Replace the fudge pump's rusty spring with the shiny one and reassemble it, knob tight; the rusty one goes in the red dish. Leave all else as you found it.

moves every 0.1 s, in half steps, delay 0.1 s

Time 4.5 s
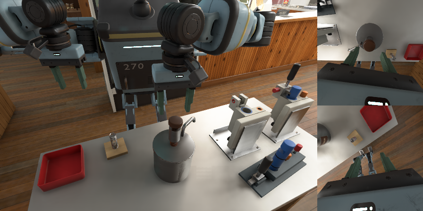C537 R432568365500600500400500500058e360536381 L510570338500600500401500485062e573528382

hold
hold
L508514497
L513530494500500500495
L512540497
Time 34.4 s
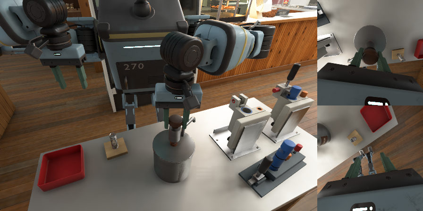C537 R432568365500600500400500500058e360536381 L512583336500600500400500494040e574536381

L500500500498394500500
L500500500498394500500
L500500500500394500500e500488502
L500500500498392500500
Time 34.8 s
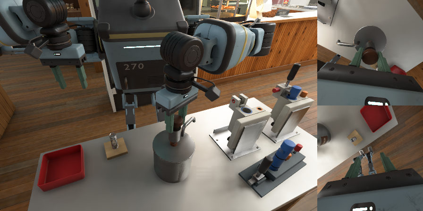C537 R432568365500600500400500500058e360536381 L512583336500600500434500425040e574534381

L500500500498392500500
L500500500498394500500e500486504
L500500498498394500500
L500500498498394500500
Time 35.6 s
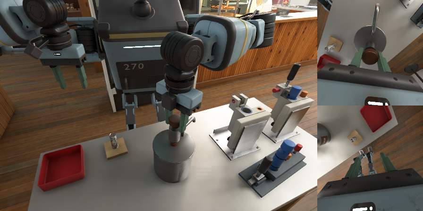C537 R432568365500600500400500500058e360536381 L512583337500600501578501437040e574529382

L500500496498394498500e492480503
L500500496498392498500
L502500496498392498500
L502500496498394500500
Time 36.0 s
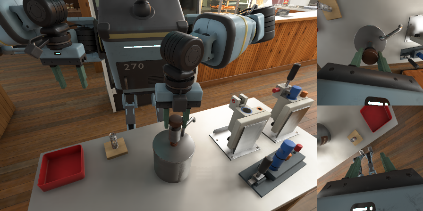C537 R432568365500600500400500500058e360536381 L512583337499600500599500513040e573525383

L502500496498394500500e493474507
L502500496500392498500
L502500496500392500500
L502500496498394500500
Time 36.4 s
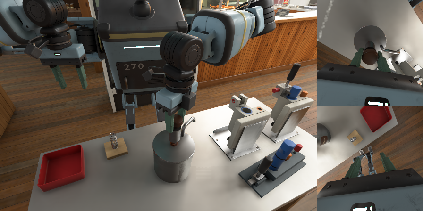C537 R432568365500600500400500500058e360536381 L511583337500600500560500580040e572521384

L502500498500394500500
L502500498500394500500
L502498498500400500500
L502492498498438500500
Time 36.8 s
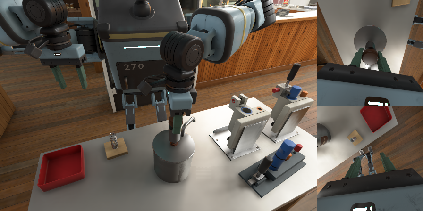C537 R432568365500600500400500500058e360536381 L511583337500600500485500599040e571517386

L502488498498478498500
L502490500
hold
hold
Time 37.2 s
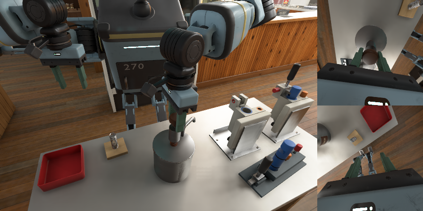C537 R432568365500600500400500500058e360536381 L512581336500600500467501594040e570515386

hold
L500484500
L502464502
L515450510
R504500500 L535450522502500502500
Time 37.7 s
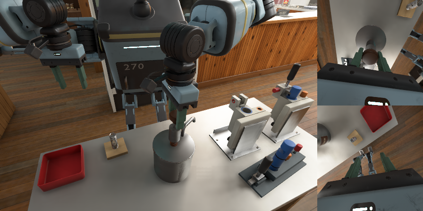C537 R432568365500600500400500500058e360536381 L512579336500600499467501594040e570513387

R527502491 L563466539e559476542
R554506482 L584488549
R581508473 L593498554
R597508467 L593500556
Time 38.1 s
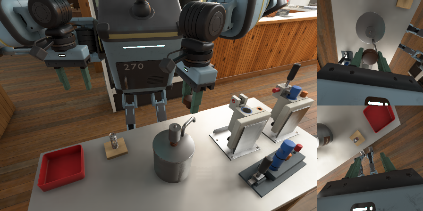C537 R438569363500600500400500500058e365535376 L524570344500600500467500594040e582509396

R603510464e590486444 L591498556
R601512465e591484454 L591498556
R601510465 L589498556e576528568
R603510464 L591500556e574544568
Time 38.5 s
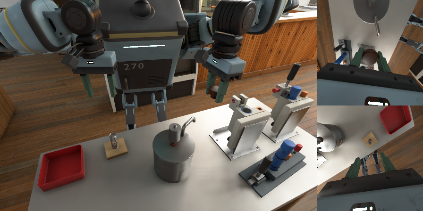C537 R459571355500600500400500500058e385532364 L544570356499600500467500594040e600510410

R605510464 L591498556e570552571
R603510464 L591500556e565556573
R603508464 L591498554
R601510465 L584500553
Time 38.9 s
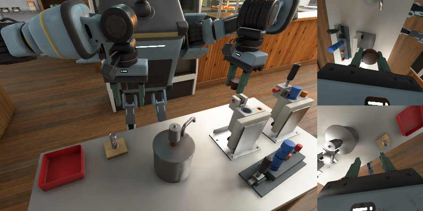C537 R482573347500600500400500500058e407531357 L564570368500600499467500594040e616521426

R601510465 L569500545e533550559
R597510465 L552500532e521538542
R581508469 L528500515
R558506477 L506498503
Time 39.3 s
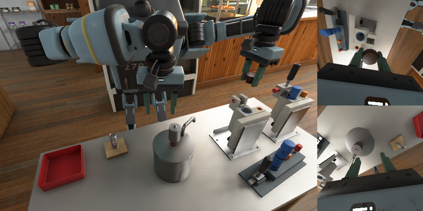C537 R504575340499600501400499500058e430532357 L580570378500600500467500594040e623531440

R529504487
R508500495
hold
hold
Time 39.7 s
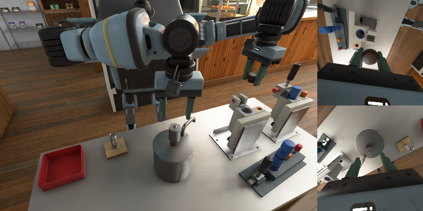C537 R512576337500600500400500500058e439533358 L581570378500600500467500595040e624531440

R500520498
R500542496500500500496 L500500500
R499554494
R500554496
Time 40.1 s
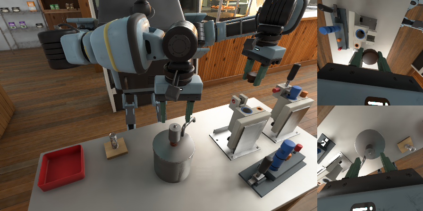C537 R512580336500600500400500500054e439535358 L581570378500600500467500594040e624531440

R502552498
R502544498
R500524498
R500508498500500500497
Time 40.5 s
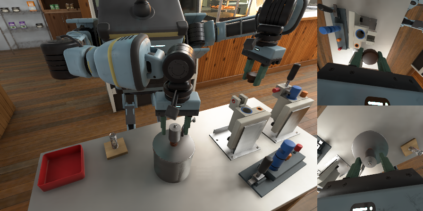C537 R512590336500600500400500500054e438541357 L581570378500600500467500594040e624531440

R500500500
R500500502500500500474
hold
hold
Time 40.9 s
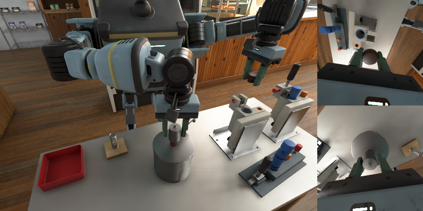C537 R512592336500600500400500500044e438541357 L581569378500600500467500594040e624531440

hold
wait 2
R500474500
R500450500
R500432500
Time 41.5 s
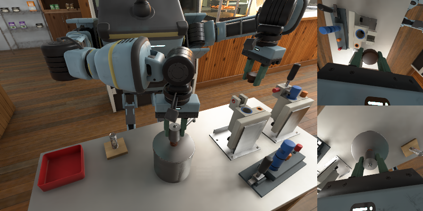C537 R512591336500600500400500500034e438540357 L581570378500600500467500594040e624531440

R498430504
R496438523
R493456543
R489486568
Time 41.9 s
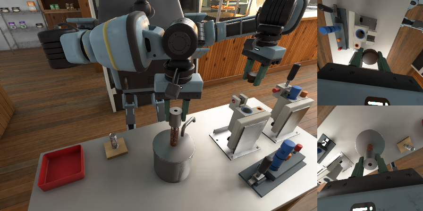C537 R512576338500600500400500500034e438533358 L581570378500600500467500594040e624531440

R486516588
R484536592e471508493
R485548586e479512492
R488566572
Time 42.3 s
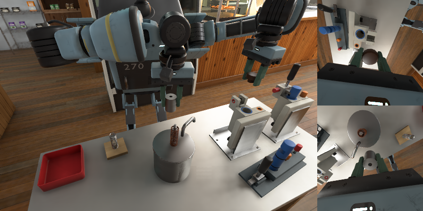C537 R509578355500600499400500500034e433533357 L581570378500600500467500594040e624531441

R492580557
R495588541
R495594531
R496596523
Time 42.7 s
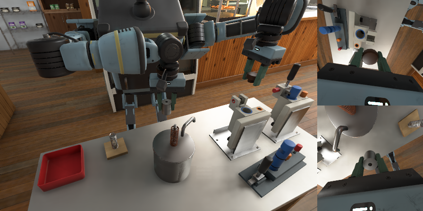C537 R507592367500600500400500500034e431540355 L581569378500600500467500594040e624532440

R498598518
R497598512
R499592508
R498574504
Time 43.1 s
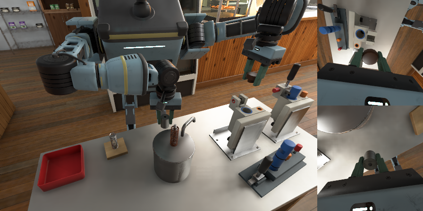C537 R506616372500600500400500500034e432552355 L581569378500600500467500594040e624532440

R500554502e504526504
R500538500e502514502
R500526500
R500514500
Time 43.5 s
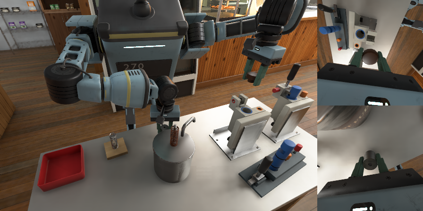C537 R506628372500600500400500500034e433559355 L581569378500600500467500594040e624531440

hold
hold
hold
R500504500500500498522
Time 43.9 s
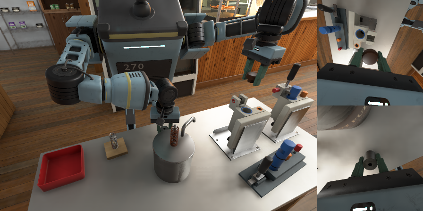C537 R506630372499600500400499500034e433559355 L581569378500600500467500594040e624532440

hold
hold
hold
hold
hold
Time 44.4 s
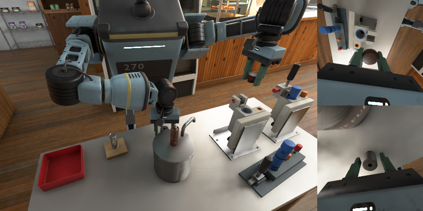C537 R506631373500600500400500500056e433560355 L581569378500600500467500594040e624532440

R500486498
R500470498
R500460500
R500454500
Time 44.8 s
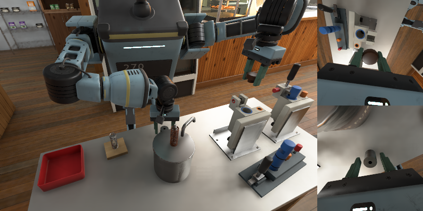C537 R506628372500600500400500500056e432558355 L581570378500600500467500594040e624532440

R502440496
R501424490500500500497
R503412488
R502404486
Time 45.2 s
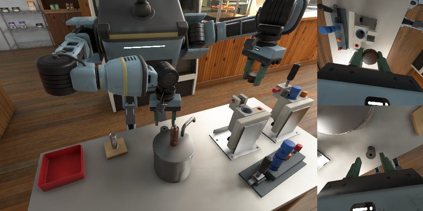C537 R506612371501600500400501500053e431551355 L581570378500600500467500594040e624532440

R502400484
R504402477
R504408465
R507416453e507450509
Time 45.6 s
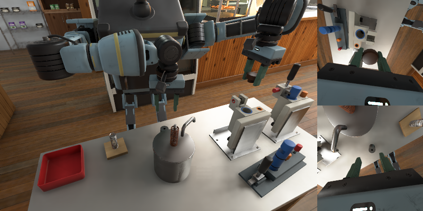C537 R507591366501600500400501500053e431540355 L581569378500600500467500594040e624532440

R511430434e511462507
R515448420e515476508
R514472408e527492505
R514486406
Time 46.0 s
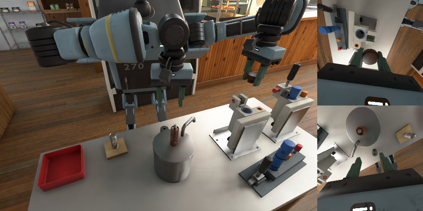C537 R510577351500600500400500500053e433532357 L581570378500600500467500594040e624531440

R511498422
R510502445
R505504471
hold
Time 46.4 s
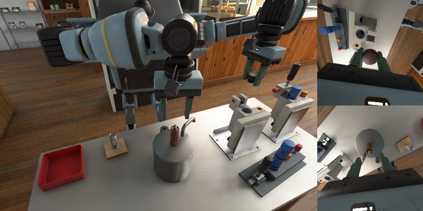C537 R512576336500600501400500500053e439533358 L581570378500600500467500594040e624531440

R500500498
hold
hold
R502522500500500500496
R500544500500500500493
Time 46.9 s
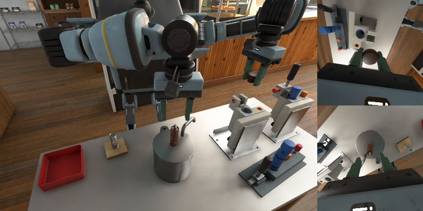C537 R512576336500600500400500500053e439533358 L581569378500600500467500594040e624531440

R500556500
R500556500
R500554500
R500546500
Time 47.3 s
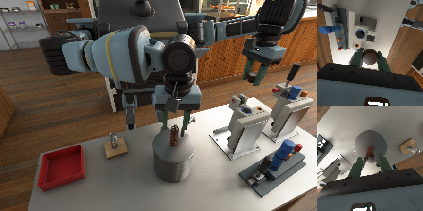C537 R512585336500600500400500500046e438539357 L581570378500600500467500594040e624531440

R500526500
R500508500500500500497
hold
R500500500500500500472
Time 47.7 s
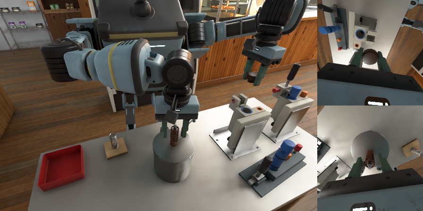C537 R512593336500600500400500500043e438542356 L581570378500600500467500594040e624531440

hold
hold
hold
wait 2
R500476500
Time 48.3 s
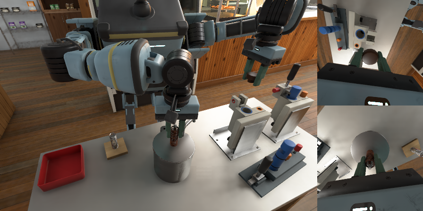C537 R512593336500600500400500500024e438542356 L581570378500600500467500594040e624531440

R500452500
R500434500
R500428502
R500426500
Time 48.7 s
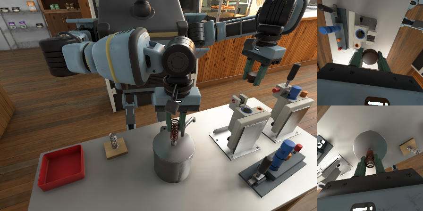C537 R512585336500600500400500500024e438537357 L581570378500600500467500594040e624531440

R496430500
R476438501
R452450499
R423472497
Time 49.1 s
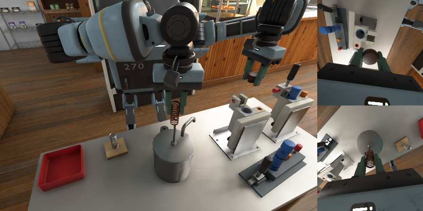C537 R510569336500600500400500500024e438530359 L581570378500600500467500594040e624531440

R401494497
R393506498e393504494
R391508498
R393510498
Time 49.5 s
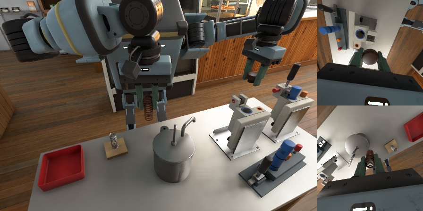C537 R490566335501600500400501500024e418529357 L581569378500600500467500594040e624531441

R393514498
R393516496
R395518496
R395522498e409514532
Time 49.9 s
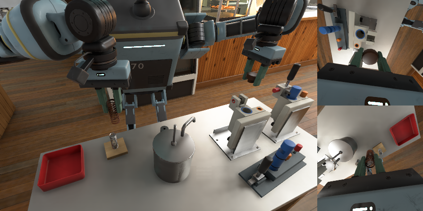C537 R467569335501600500400501500024e396533360 L581570378500600500467500594040e624531441

R395528498
R397530497
R399536497
R403544497
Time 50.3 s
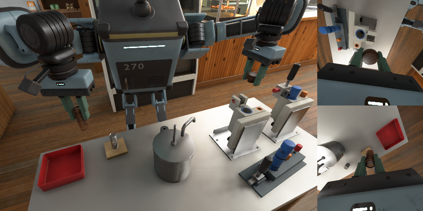C537 R444575334501600500400501500024e376537367 L581569378500600500467500594040e624531441

R409554498
R421566497498500502500
R433580497e454526541
R449592498
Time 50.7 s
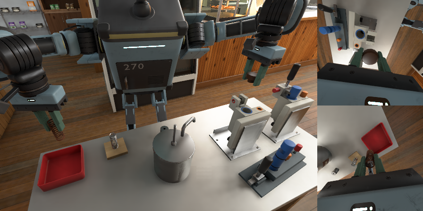C537 R426585334500600500400500500024e362545377 L581569378500600500467500594040e624531441

R466594498
R482582500
R494560501
R500532500
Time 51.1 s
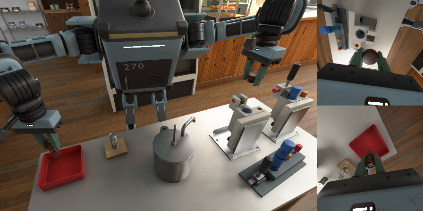C537 R416606334500600500400500500024e357551383 L581570378500600500467500594040e624531441

hold
hold
hold
hold
R500522500
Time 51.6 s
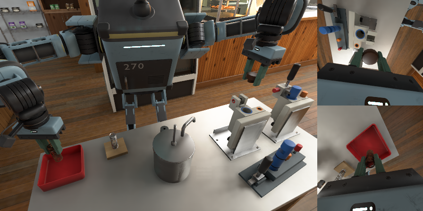C537 R416610334500600500400500500024e357553383 L581569378500600500467500594040e624531441

R500544500
R500552500
R500548500
R500538500
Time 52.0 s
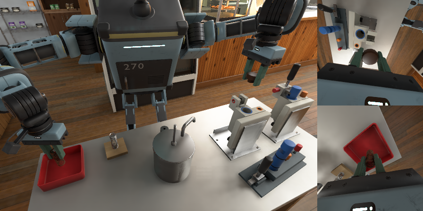C537 R416618334500600500400500500024e357555383 L581570378500600500467500594040e624531441

R500526500
R500514500
hold
hold
